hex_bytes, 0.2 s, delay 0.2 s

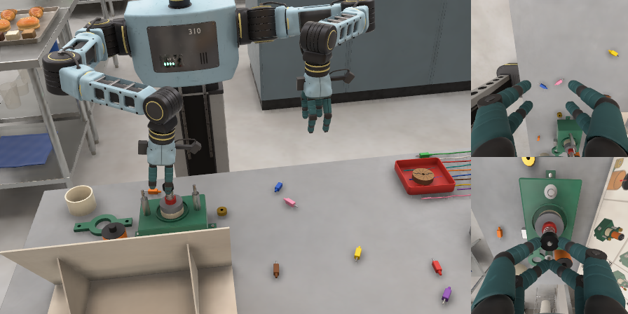R -229 726 942, -17 98 -2, 12 0 -99, 20, tips 19 -18 131, 19 18 131, -19 5 127, -19 -6 127. L 165 649 1080, 0 100 0, 8 0 -100, 54, tips 19 35 131, 19 -35 131, -19 -35 131, -19 34 131. Base. Camera 885, -3 57 82, 100 6 0

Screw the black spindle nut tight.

8167A37FE8FD802D94F53800800800800800800800800800800800800800800800800800800834800800800800800800800800800800800800800800800
